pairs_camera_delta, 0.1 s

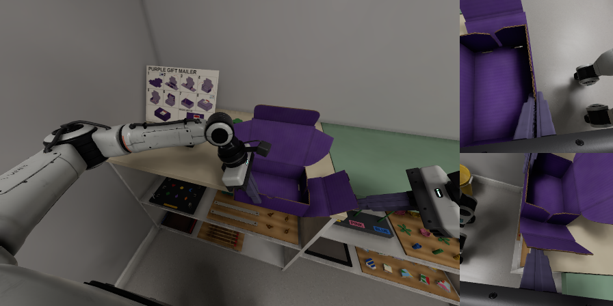R 343 141 419, -48 35 81, 34 -77 53, 0. L 84 140 476, 41 75 52, -27 65 -71, 3. Base. Head 15 42. Camera 1329, 0 -74 -67

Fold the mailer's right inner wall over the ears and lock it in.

R: position x=-35 y=-44 z=+0 rotation rx=-1.5 ry=+5.1 rz=-4.2 grip=+1 | L: position x=+0 y=+1 z=+1 rotation rx=-0.2 ry=+0.1 rz=+0.5 grip=-3 | base forward=+0 left=+0 turn_left=+0.0 | head pan=-0.1 tilt=+0.0
